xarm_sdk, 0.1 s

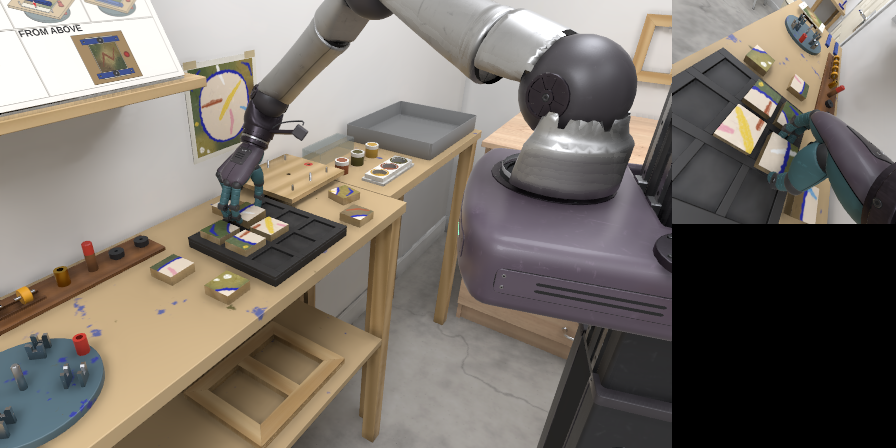R 599 -227 909, 1 -9 -100, 30 95 -9, 51, tips 14 13 125, 24 79 126, 6 79 125, -10 43 56, -22 42 51. Base. Camera 153 585 1385, 25 -84 -49, -95 -30 2
arm.set_servo_cartesian([599.4, -226.9, 908.6, -175.1, 2.2, 162.4])
arm.set_gripper_position(451)
arm.move_thumb(14.4, 13.4, 124.7)
arm.move_index(23.9, 79.2, 125.5)
arm.move_middle(5.9, 79.4, 124.9)
arm.move_ring(-10.0, 43.2, 55.9)
arm.move_little(-22.1, 41.6, 50.5)
base.move(0.0, 0.0, 0.0)

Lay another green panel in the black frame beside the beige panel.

arm.set_servo_cartesian([598.5, -226.5, 906.4, -174.9, 0.5, 162.4])
arm.set_gripper_position(320)
arm.move_thumb(15.2, 32.4, 122.3)
arm.move_index(22.7, 69.9, 124.2)
arm.move_middle(6.5, 70.3, 122.6)
arm.move_ring(-10.3, 42.5, 56.1)
arm.move_little(-21.6, 41.6, 50.9)
base.move(-0.1, -0.2, 0.0)
